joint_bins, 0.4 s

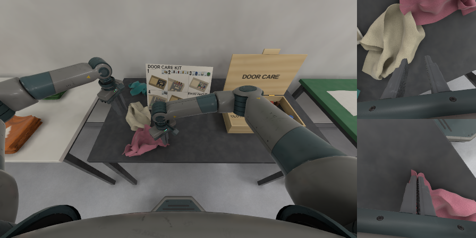R joints 72 7 -100 100 -109 82 -124, 475 77 26, -1 0 -100, -64 77 0, 3. L joints 79 51 -86 99 -98 87 -62, 615 323 138, 0 0 -100, -94 34 0, 36. Torso joints 764. Base. Head 0 52. Camera 132 2 682, 61 0 -79, 0 -100 0

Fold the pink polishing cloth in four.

128 128 128 128 128 128 128 11 121 110 125 114 120 120 125 72 128 128 128 128 128 128
